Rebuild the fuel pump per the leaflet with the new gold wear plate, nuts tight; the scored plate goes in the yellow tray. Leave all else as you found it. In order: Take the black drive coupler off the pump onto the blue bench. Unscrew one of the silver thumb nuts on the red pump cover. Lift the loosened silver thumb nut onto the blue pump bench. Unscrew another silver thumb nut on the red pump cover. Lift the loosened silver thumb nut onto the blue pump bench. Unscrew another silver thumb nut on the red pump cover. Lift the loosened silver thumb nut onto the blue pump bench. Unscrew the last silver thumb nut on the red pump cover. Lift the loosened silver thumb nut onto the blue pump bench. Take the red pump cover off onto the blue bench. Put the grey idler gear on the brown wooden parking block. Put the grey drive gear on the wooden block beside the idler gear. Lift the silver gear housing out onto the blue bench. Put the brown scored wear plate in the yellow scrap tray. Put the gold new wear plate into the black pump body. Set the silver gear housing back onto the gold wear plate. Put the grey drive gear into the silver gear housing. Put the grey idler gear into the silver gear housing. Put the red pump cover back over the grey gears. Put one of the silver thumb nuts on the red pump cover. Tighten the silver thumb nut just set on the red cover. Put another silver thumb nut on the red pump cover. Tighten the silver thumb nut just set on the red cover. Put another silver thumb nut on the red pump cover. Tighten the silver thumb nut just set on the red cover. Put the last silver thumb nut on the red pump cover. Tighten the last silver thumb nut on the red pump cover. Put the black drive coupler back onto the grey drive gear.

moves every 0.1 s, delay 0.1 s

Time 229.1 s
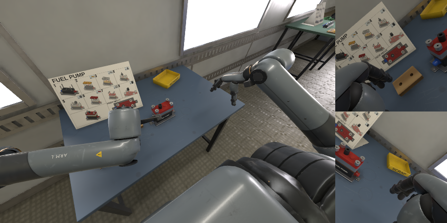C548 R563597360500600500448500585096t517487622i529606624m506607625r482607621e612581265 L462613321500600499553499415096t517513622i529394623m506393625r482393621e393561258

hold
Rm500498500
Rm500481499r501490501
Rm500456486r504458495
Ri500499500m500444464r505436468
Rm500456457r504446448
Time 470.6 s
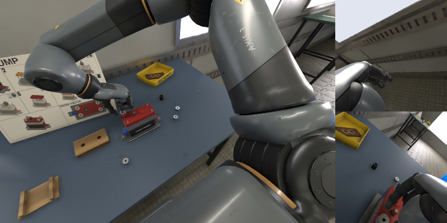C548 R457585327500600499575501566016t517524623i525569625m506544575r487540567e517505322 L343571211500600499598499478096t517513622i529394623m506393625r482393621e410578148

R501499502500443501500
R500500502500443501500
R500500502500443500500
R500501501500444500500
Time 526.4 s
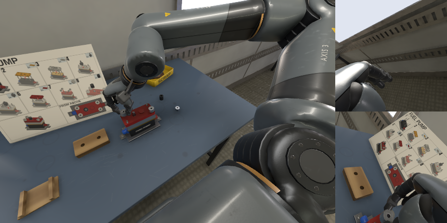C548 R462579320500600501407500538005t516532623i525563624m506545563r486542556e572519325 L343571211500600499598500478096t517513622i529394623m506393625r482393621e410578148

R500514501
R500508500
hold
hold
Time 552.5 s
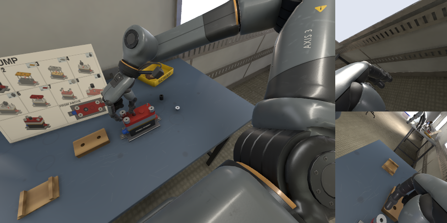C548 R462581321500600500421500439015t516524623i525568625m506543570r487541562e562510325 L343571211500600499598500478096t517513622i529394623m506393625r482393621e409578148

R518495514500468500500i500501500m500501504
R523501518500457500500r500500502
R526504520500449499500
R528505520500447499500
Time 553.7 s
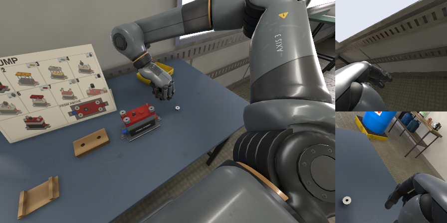C548 R495585344498600499594501465017t516523624i526569625m506544575r487540567e550513330 L343571211500600499598500478096t517513622i529394623m506393625r482393621e410578148

R525534518501453499500
R524536517501455500500e523503495
R522534515501459500500
R518529512501465500500
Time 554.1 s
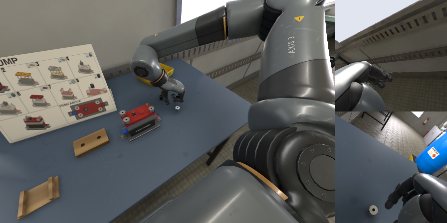C548 R505599352499600499595501532017t516523624i526569625m506544575r487540567e559515329 L343571211500600499598499478096t517513622i529394623m506393625r482393621e410578148

R514523509501473500500
R510517507500481500500
R506511505500487500500
R503505502
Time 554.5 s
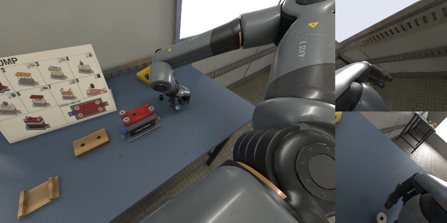C548 R511608356499600499577501563017t516523624i526569625m506544575r487540567e568518327 L343571211500600499598500478096t517513622i529394623m506393625r482393621e409578148

hold
hold
hold
R501502501
R501505501501500500500
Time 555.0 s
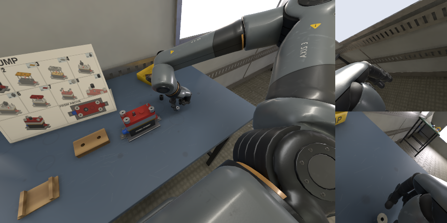C548 R511608356499600499575501566017t516523624i526569625m506544575r487540567e569518326 L343571211500600499598500478096t517513622i529394623m506393625r482393621e410578148

R501509500
R500512499t501504500i500497500
R500509500t500506500i499495500
R500505501i499495500
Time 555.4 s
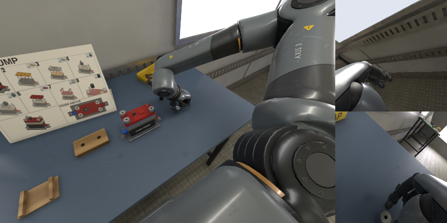C548 R512613356500600500575500566015t517525624i525568625m506544575r487540567e568519327 L343571211500600499598500478096t517513622i529394623m506393625r482393621e410578148

R500502500t500505500i500494500
Rt500505500i499494500
R500500500500499500500t500501500i500498500
R500500500t501507498i500492497m500500499r500500499
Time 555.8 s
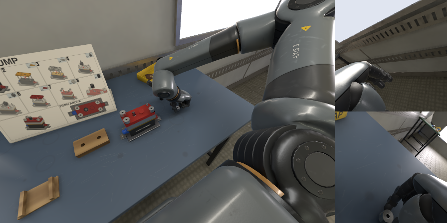C548 R512613356499600500575500566008t516529624i525563626m506544575r487540567e567519328 L343571211500600499598500478096t517513622i529394623m506393625r482393621e410578148

Rt502514495i499486494m500500497r500500497
Rt502519493i498482492
R500498500t503519494m500500497r500500497
R500492500t504519494i499482493m500500497r500500497
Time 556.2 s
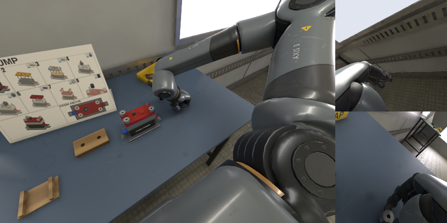C548 R512613356499600500575500566005t515531623i525561624m506544572r487540564e567519328 L343571211500600499598500478096t517513622i529394623m506393625r482393621e410578148

R499484499500498500500m500500497
R494476497500491500500m500500497r500500497
R489470495500484500500m500500497r500500497
R482469493500473500500
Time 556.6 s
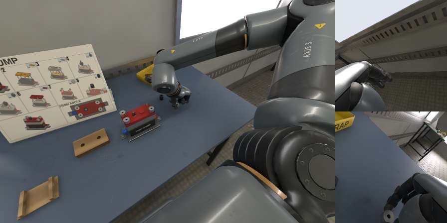C548 R510605355499600500568500573005t515531623i525561624m506544568r487540561e570518325 L343571211500600499598500478096t517513622i529394623m506393625r482393621e410578148

R477471490500464500500m500500497r500501497e517493485
R473471488500459500500
R471469488500456500500
R472470488500456500500t506519494m500501498r500501499
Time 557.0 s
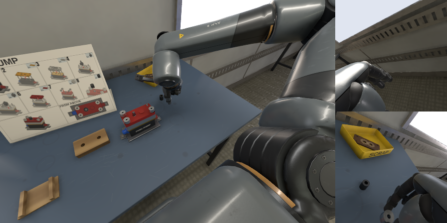C548 R499592351500600500521500598005t515531623i525561624m506544565r487541557e578515319 L343571211500600499598500478096t517513622i529394623m506393625r482393621e410578148

R471472488500455500500
R471477488500455500500
R471481489499456501500
R474486491499461501500
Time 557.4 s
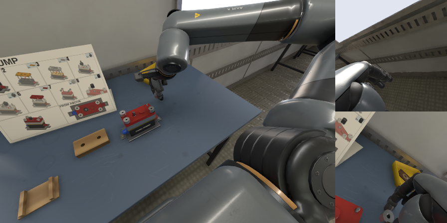C548 R487581346501600501455500589006t516531623i525561624m506545564r487542557e585518315 L343571211500600499598500478096t517513622i529394623m506393625r482393621e410578148

R479492493499468501500e498500501
R485503494499477501500e497499502
R490511496499484502500
R495516498499492501500
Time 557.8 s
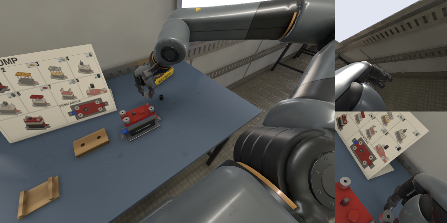C548 R479579343501600500422500562006t516531623i525561624m506545564r487542557e585518315 L343571211500600499598500478096t517513622i529394623m506393625r482393621e410578148

R498514500
R500508500
hold
R500500499
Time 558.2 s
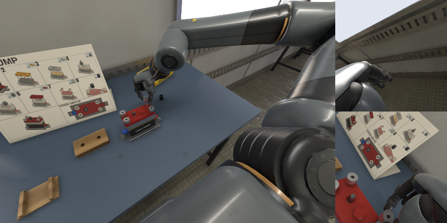C548 R478584342500600500419500559006t516531623i525561624m506545564r487542557e584519316 L343571211500600499598500478096t517513622i529394623m506393625r482393621e410578148

hold
hold
R500501500
R500503499499499500500
R500503499
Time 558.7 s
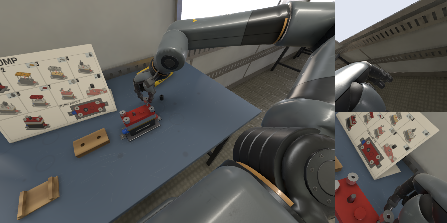C548 R478584342500600500419500559006t516531623i525561624m506545564r487542557e584519316 L343571211500600499598500478096t517513622i529394623m506393625r482393621e410578148

R500503500
R501503500
R501504500
R500504500
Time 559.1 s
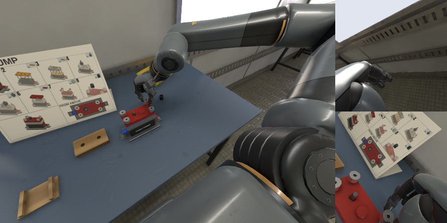C548 R478586342500600499419501558006t516531623i525561624m506545564r487542557e584519316 L343571211500600499598500478096t517513622i529394623m506393625r482393621e410578148

R500504500
R500504500
R500504500
R500503500
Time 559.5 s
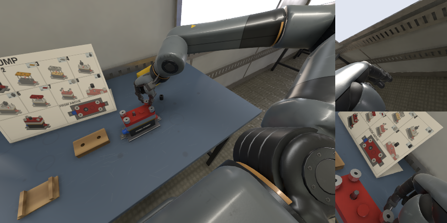C548 R478588342500600499419501558006t516531623i525561624m506545564r487542557e584519317 L343571211500600499598500478096t517513622i529394623m506393625r482393621e410578148

R500502500
R500501499
hold
hold
R501501498500517500500t506522493i498478491r500501500
